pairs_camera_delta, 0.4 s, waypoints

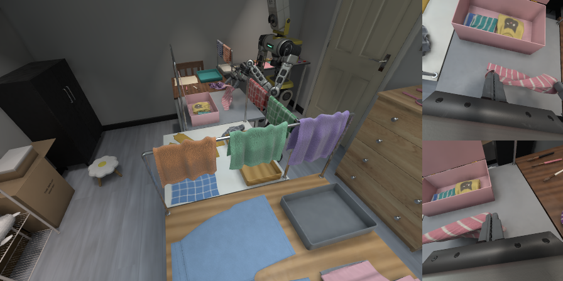R 142 -541 1645, -74 60 29, -20 -61 76, 2. L 200 -449 1471, -51 73 45, -20 -62 76, 1. Base. Camera 1583, -6 -77 -64

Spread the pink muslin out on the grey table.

R: position x=+25 y=+3 z=+10 rotation rx=+1.5 ry=+4.2 rz=-4.7 grip=+1 | L: position x=+25 y=+6 z=+10 rotation rx=+0.6 ry=+1.5 rz=-2.5 grip=-1 | base forward=+0 left=+0 turn_left=+0.0
